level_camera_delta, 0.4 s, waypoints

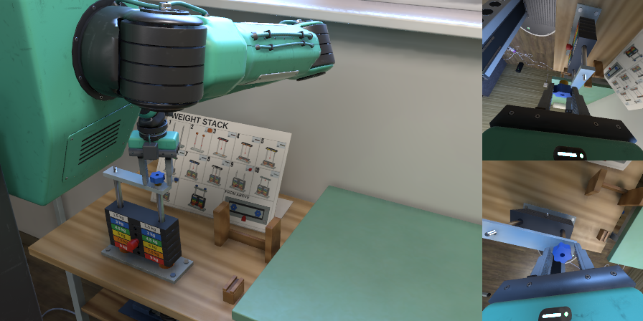R -210 641 1068, -1 100 -1, 100 1 -8, 48. L -385 590 1104, 55 77 -32, 50 0 87, 35. Base. Camera 920, -1 48 87, 100 1 0

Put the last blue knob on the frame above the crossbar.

R499500500501588500460 L500500500500500500466
